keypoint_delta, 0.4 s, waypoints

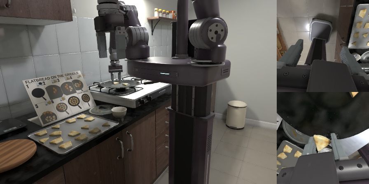R -169 275 1311, 0 100 -1, 97 1 24, 39. L -91 39 631, 0 100 0, -68 0 74, 94. Base. Camera 464, -1 26 97, 100 4 0

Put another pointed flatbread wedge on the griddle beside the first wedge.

R539500611504501524497500481 L500500500 B500500500
